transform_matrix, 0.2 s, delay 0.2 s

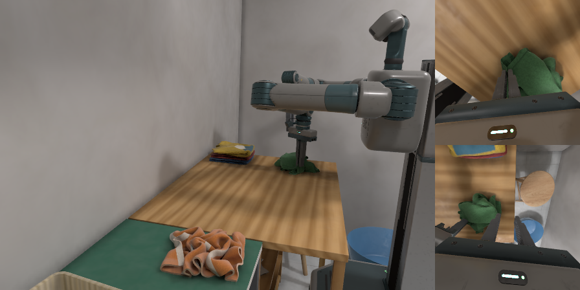R 443 -303 931, -7 0 -100, -17 -99 1, 40. L 372 -96 807, 0 0 -100, 81 -59 0, 6. Base. Camera 318 1413 1254, 28 -93 -24, -96 -29 1
right matrix: 0.983 -0.169 -0.068 0.443 -0.170 -0.986 0.000 -0.303 -0.067 0.012 -0.998 0.931; gripper: 0.040
left matrix: 0.592 0.806 0.000 0.372 0.806 -0.592 0.003 -0.096 0.002 -0.002 -1.000 0.807; gripper: 0.006
base: 0.000 0.000 0.000

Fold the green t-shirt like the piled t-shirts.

right matrix: 0.982 -0.178 -0.070 0.443 -0.178 -0.984 0.005 -0.303 -0.070 0.008 -0.998 0.931
left matrix: 0.593 0.805 -0.002 0.372 0.805 -0.593 0.004 -0.096 0.002 -0.004 -1.000 0.810; gripper: 0.000
